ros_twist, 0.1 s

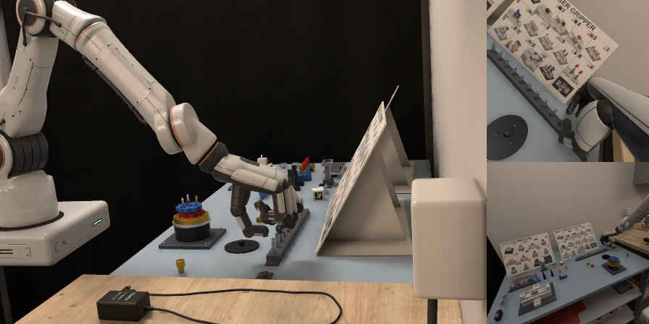R 699 -98 52, 12 3 -99, 96 23 12, 2, tips 24 49 154, 26 84 157, 8 62 105, -14 57 94, -30 55 85. Base. Camera 948 -1182 424, -26 95 -19, 96 25 -9

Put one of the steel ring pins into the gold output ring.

twist: {linear: {x: 0.002, y: 0.004, z: -0.030}, angular: {x: 0.00, y: 0.00, z: 0.00}}
gripper: {position: 0.002}
thumb: {thumb_x: 0.000, thumb_y: 0.000, thumb_z: 0.000}
index: {index_x: 0.000, index_y: 0.000, index_z: 0.000}
middle: {middle_x: 0.000, middle_y: 0.000, middle_z: 0.000}
ring: {ring_x: 0.000, ring_y: 0.000, ring_z: 0.000}
little: {little_x: 0.000, little_y: 0.000, little_z: 0.000}
cmd_vel: {linear: {x: 0.000, y: 0.000}, angular: {z: 0.00}}
